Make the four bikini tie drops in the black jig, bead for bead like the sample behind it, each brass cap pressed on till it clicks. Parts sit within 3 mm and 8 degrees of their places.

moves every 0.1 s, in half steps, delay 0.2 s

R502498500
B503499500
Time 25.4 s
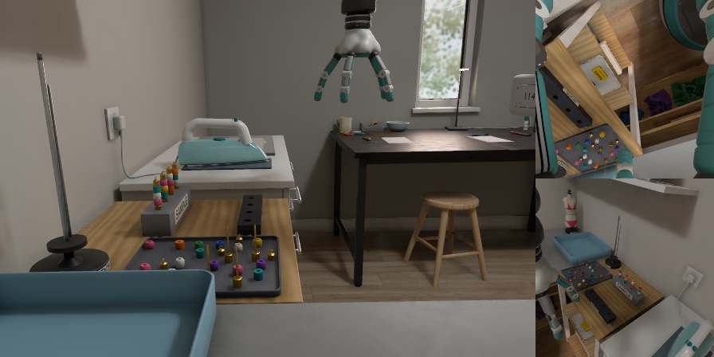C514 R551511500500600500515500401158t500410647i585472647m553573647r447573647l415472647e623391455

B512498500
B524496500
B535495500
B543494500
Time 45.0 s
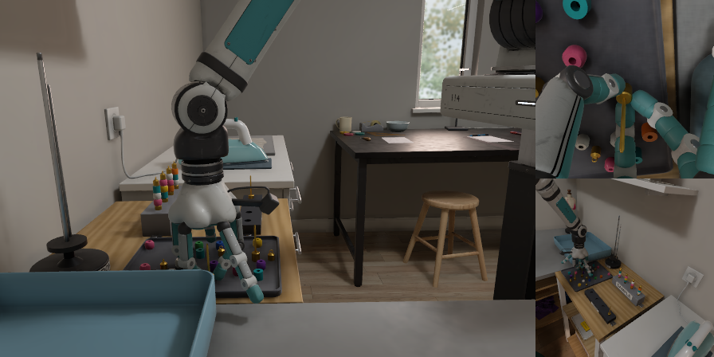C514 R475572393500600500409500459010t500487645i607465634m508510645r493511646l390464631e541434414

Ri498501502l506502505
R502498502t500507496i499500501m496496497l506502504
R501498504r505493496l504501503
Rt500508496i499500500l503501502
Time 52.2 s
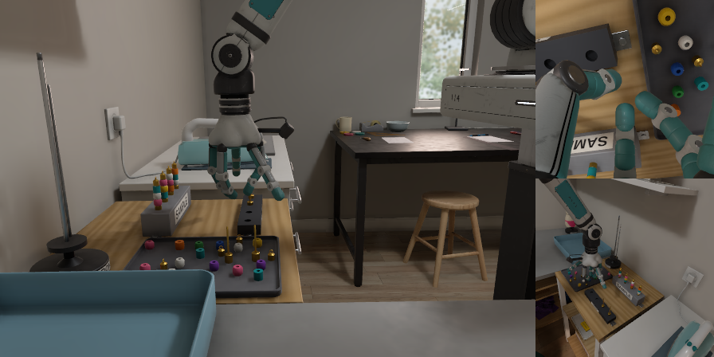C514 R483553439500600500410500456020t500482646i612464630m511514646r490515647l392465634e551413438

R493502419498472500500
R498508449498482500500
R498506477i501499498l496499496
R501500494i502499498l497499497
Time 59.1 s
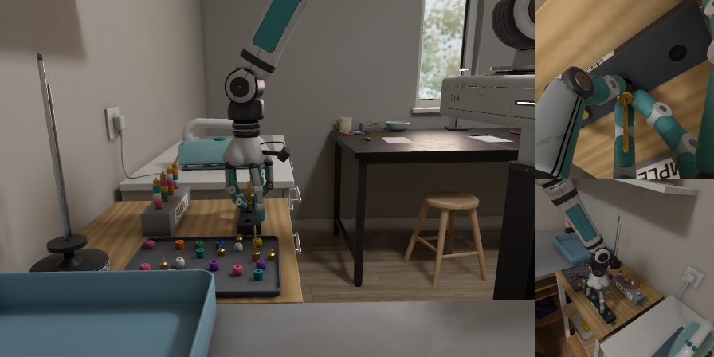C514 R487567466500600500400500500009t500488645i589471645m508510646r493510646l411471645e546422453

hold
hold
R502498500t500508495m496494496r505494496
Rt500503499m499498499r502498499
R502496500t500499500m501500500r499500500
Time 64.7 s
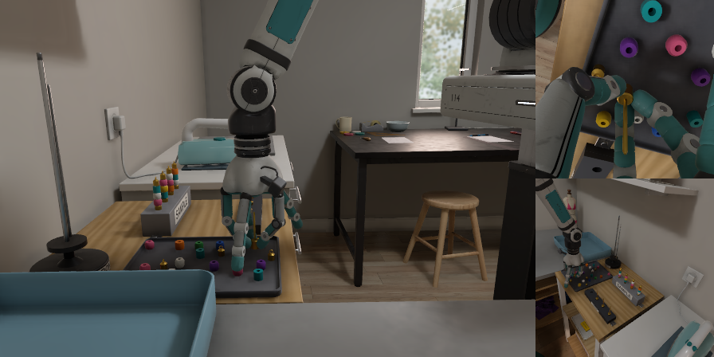C514 R492566413500600500414500551009t500488646i597468641m508510646r493510646l402468641e548418424

hold
R501496504
R499484516500496500500
R498472530500488500500
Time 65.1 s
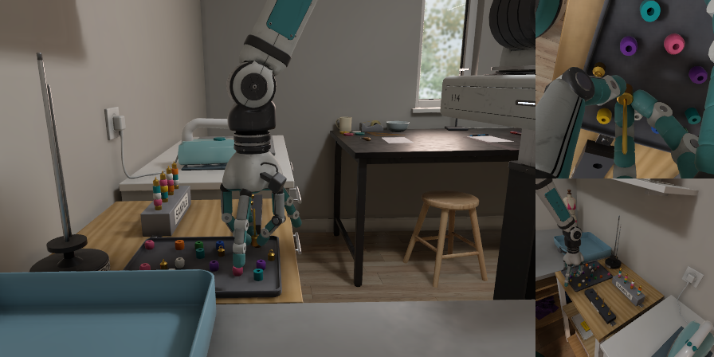C514 R492565413500600500414500551009t500488646i590471644m508510646r493510646l406469643e548418424

R493464556500476500500
R490464582500464500500
R488476604500456500500
R486490613500452500500
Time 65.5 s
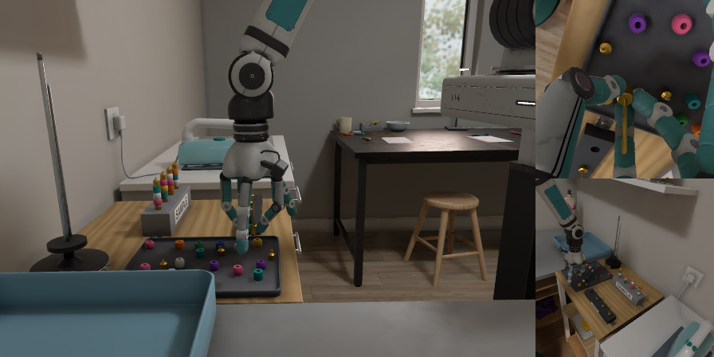C514 R492562418500600500411500545009t500488646i589471645m508510646r493510646l406469644e550415428

R487498608500454500500
R488500593500460500500
R491498566502472500500
R496498540502482500500
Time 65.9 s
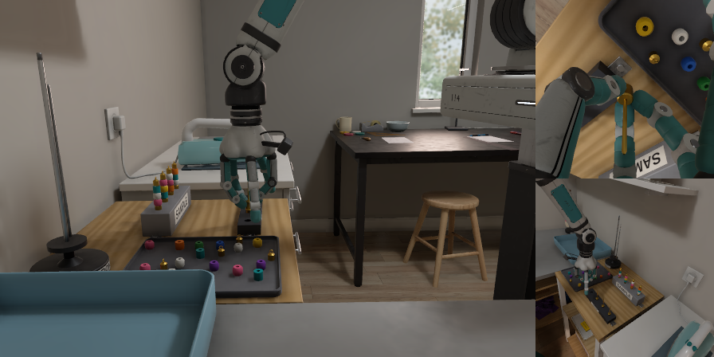C514 R488558443500600500401500510009t500488646i589471645m508510646r493510646l406469644e551414440

R499498518
hold
hold
hold
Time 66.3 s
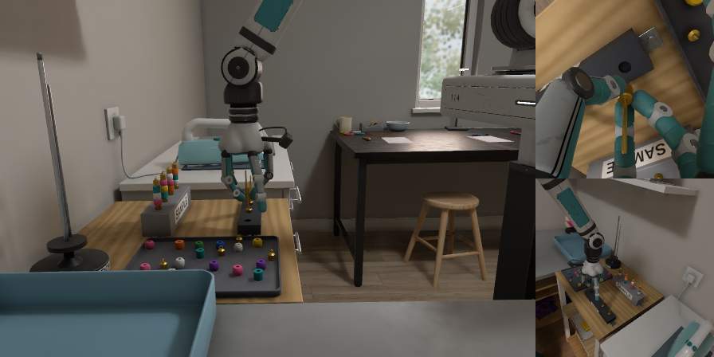C514 R487558453500600500400500495009t500488646i589471645m508510646r493510646l406469644e550415445

hold
hold
R502498498
hold
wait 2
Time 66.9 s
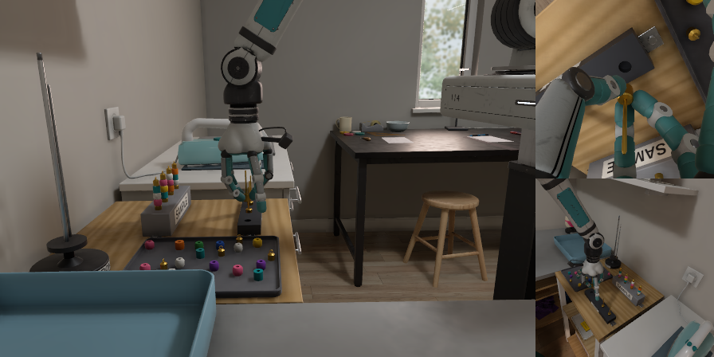C514 R487558452500600500400500495009t500488646i589471645m508510646r493510646l406469644e550415445

R504514501
R504528501
R502538502
R502538502
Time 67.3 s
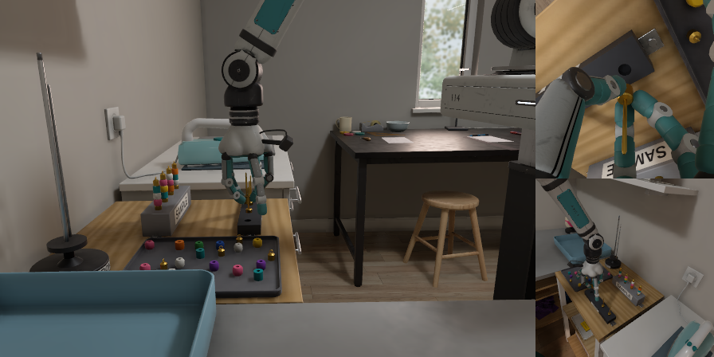C514 R487559452500600500400500495009t500488646i589471645m508510646r493510646l406469644e549416445

R502530500500498502500
R502516500
R502510500
R502508500
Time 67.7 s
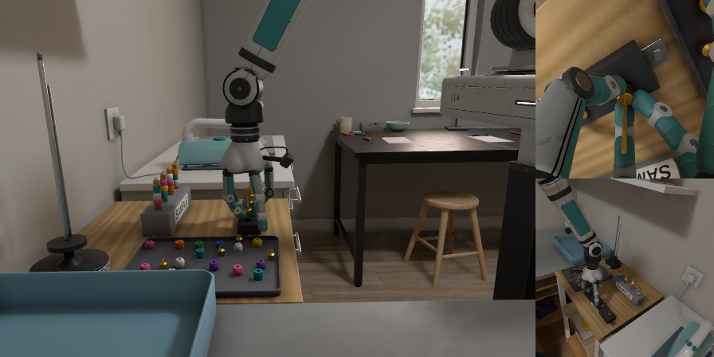C514 R487567452500600500400500495009t500488646i589471645m508510646r493510646l406469644e545421446

hold
hold
R502498500t500508496m495494497r505494496
R502496500t500503499m498498499r502498499
